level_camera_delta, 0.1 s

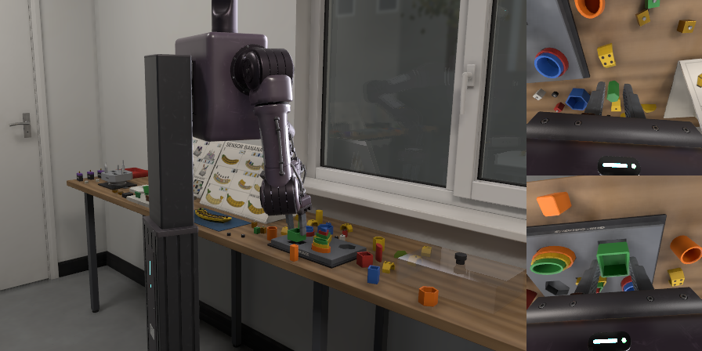R 113 489 1614, 13 98 12, -68 0 74, 43. L 97 461 1799, 15 98 9, -52 0 86, 27. Base. Camera 556, 0 19 98, 100 -1 0

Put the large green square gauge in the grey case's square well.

R500502500500500500491 L500500500 B500500500
